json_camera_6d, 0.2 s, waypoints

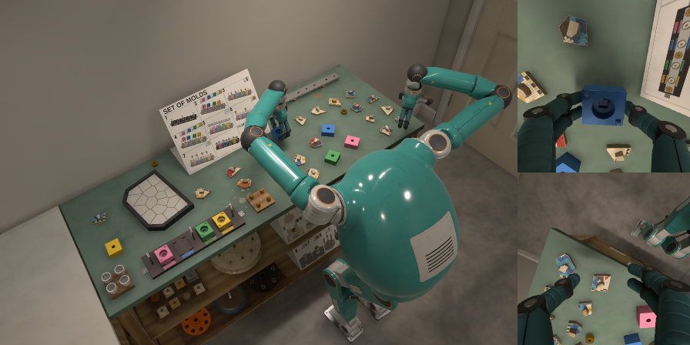R 612 -223 1761, 8 64 76, -42 71 -56, 67, tips 0 -43 145, 12 42 147, -12 42 147. L 89 -176 1832, 7 64 77, -56 -61 56, 50, tips 0 33 145, 12 -34 147, -12 -34 146. Base. Camera 1354, -7 -64 -76
{"right": {"position": [0.612, -0.223, 1.761], "rotation": [0.903, 0.279, -0.328, -0.423, 0.714, -0.558], "gripper": 0.067, "thumb": [0.000, -0.043, 0.145], "index": [0.012, 0.042, 0.147], "middle": [-0.012, 0.042, 0.147]}, "left": {"position": [0.089, -0.176, 1.832], "rotation": [-0.829, 0.464, -0.314, -0.556, -0.614, 0.560], "gripper": 0.050, "thumb": [0.000, 0.033, 0.145], "index": [0.012, -0.034, 0.147], "middle": [-0.012, -0.034, 0.146]}, "base": [0.000, 0.000, 0.000]}

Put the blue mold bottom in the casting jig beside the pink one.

{"right": {"position": [0.612, -0.223, 1.760], "rotation": [0.902, 0.279, -0.328, -0.423, 0.714, -0.557], "gripper": 0.068, "thumb": [0.000, -0.043, 0.145], "index": [0.012, 0.042, 0.147], "middle": [-0.012, 0.042, 0.147]}, "left": {"position": [0.060, -0.156, 1.797], "rotation": [-0.828, 0.464, -0.314, -0.556, -0.613, 0.562], "gripper": 0.035, "thumb": [0.000, 0.007, 0.137], "index": [0.012, -0.012, 0.142], "middle": [-0.012, -0.012, 0.141]}, "base": [0.000, 0.000, 0.000]}
